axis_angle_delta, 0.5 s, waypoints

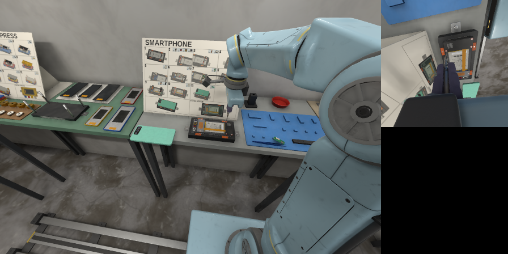R 453 112 102, -1 -1 -100, -100 -5 1, 7. Base. Head 8 46. Camera 20 196 427, 69 10 -72, 14 -99 0

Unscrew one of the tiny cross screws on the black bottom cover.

position: -0.2 -0.3 0.0; rotation: -0.01 -0.01 -1.00 56.9; gripper: 0.0
base: 0.0 0.0 0.0
